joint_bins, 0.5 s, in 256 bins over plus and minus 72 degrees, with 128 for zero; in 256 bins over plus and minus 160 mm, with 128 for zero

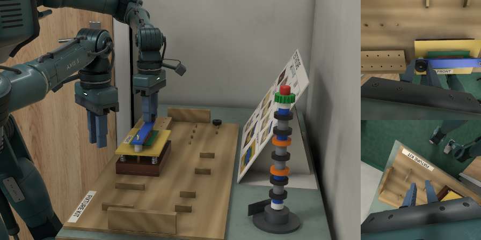R joints 56 46 -69 125 69 -99 29, 347 -157 156, 0 1 -100, -70 71 1, 23. L joints 73 44 -93 112 73 -81 -126, 400 159 113, 0 0 -100, -26 -97 0, 29. Torso joints 448. Base. Camera 669 -1205 557, -13 94 -31, 99 14 1

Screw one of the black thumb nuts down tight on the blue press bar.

128 128 128 128 128 128 128 54 129 128 127 128 128 128 112 46 128 128 128 128
